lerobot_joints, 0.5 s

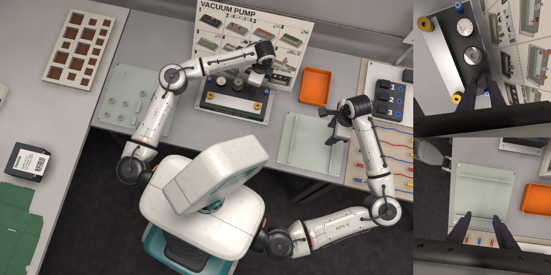R joints 103 49 -86 90 99 -104 120, 490 -277 982, 0 0 -100, 98 22 0, 56. L joints 99 7 -92 58 99 -94 -35, 560 41 933, 0 0 -100, 100 7 0, 26. Torso joints 292. Base. Camera -69 -76 2267, 26 14 -96, 45 -89 -1
{"right_j1.pos": 102.9, "right_j2.pos": 48.7, "right_j3.pos": -85.9, "right_j4.pos": 90.2, "right_j5.pos": 99.0, "right_j6.pos": -103.7, "right_j7.pos": 120.1, "right_grip.pos": 44, "left_j1.pos": 99.5, "left_j2.pos": 7.4, "left_j3.pos": -92.1, "left_j4.pos": 58.1, "left_j5.pos": 98.5, "left_j6.pos": -94.0, "left_j7.pos": -34.9, "left_grip.pos": 21, "t1.pos": 292.4, "forward.pos": 0.0, "left.pos": 0.0, "turn_left.pos": 0.0}

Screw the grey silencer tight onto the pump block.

{"right_j1.pos": 102.8, "right_j2.pos": 48.6, "right_j3.pos": -85.9, "right_j4.pos": 90.2, "right_j5.pos": 98.9, "right_j6.pos": -103.7, "right_j7.pos": 120.2, "right_grip.pos": 44, "left_j1.pos": 98.0, "left_j2.pos": 7.5, "left_j3.pos": -89.5, "left_j4.pos": 57.9, "left_j5.pos": 96.2, "left_j6.pos": -95.5, "left_j7.pos": -97.5, "left_grip.pos": 0, "t1.pos": 293.0, "forward.pos": 0.0, "left.pos": 0.0, "turn_left.pos": 0.0}
